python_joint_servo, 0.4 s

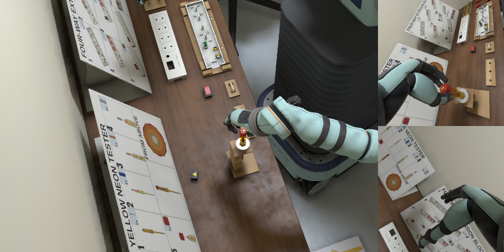R joints 122 74 -87 109 -119 89 -143, 518 -180 1168, 0 0 -100, 100 0 0, 81, tips 13 -10 103, 18 89 104, 3 90 105. L joints 59 55 -30 100 113 -93 12, 525 175 997, 0 1 -100, -46 89 1, 21, tips 13 -22 104, 21 -56 105, 5 -56 105. Torso joints 233. Base. Camera 922 690 2380, -19 -39 -90, -82 56 -7
right.servo_j([2.134, 1.291, -1.521, 1.903, -2.071, 1.552, -2.488])
right.gripper.move(0.081)
right.move_thumb(0.013, -0.010, 0.103)
right.move_index(0.018, 0.089, 0.104)
right.move_middle(0.003, 0.090, 0.105)
left.servo_j([1.025, 0.967, -0.523, 1.748, 1.973, -1.617, 0.202])
left.gripper.move(0.021)
left.move_thumb(0.013, -0.022, 0.104)
left.move_index(0.021, -0.056, 0.105)
left.move_middle(0.005, -0.056, 0.105)
torso.move(0.233)
base.move(0.000, 0.000, 0.000)

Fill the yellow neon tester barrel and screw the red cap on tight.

right.servo_j([2.137, 1.291, -1.520, 1.901, -2.070, 1.554, -2.491])
left.servo_j([1.111, 1.047, -0.714, 2.021, 1.510, -1.711, 1.370])
left.gripper.move(0.022)
left.move_index(0.021, -0.057, 0.105)
left.move_middle(0.006, -0.057, 0.105)
torso.move(0.232)
base.move(0.000, 0.000, 0.001)
